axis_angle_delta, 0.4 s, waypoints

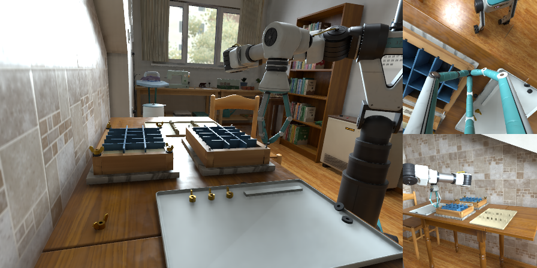R 445 -331 97, 0 0 -100, 71 71 0, 7, tips 0 -10 198, 9 5 198, -9 5 198. Base. Camera 1143 -177 288, -85 -47 -26, -49 87 5

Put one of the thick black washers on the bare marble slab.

position: 0.1 0.0 -0.6; rotation: -0.17 -0.98 0.13 0.1; gripper: 0.0; thumb: 0.0 0.2 -0.1; index: -0.5 -0.3 -0.2; middle: 0.5 -0.2 -0.2
base: 0.0 0.0 0.0
